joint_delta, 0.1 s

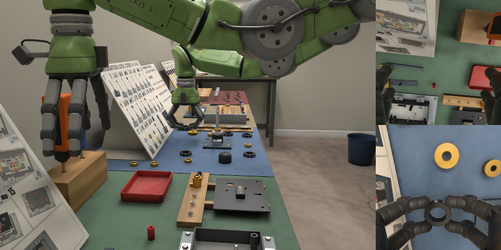R joints -7 7 40 53 138 123 -61, 553 -139 35, 0 0 -100, -90 -43 0, 17, tips 18 -18 130, 18 16 130, -18 16 130, -18 -17 131. L joints 42 -37 94 57 116 152 -163, 345 435 178, 0 0 -100, 54 -84 0, 126, tips 18 74 147, 18 -74 147, -18 -74 147, -18 74 147. Torso joints 795. Base. Camera -80 744 306, 56 -80 -23, -82 -58 -1

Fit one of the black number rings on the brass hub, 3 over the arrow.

R499441594533427614468496t500501500i500497499m500497499r500504498 L500499500501500500500500 B500500500
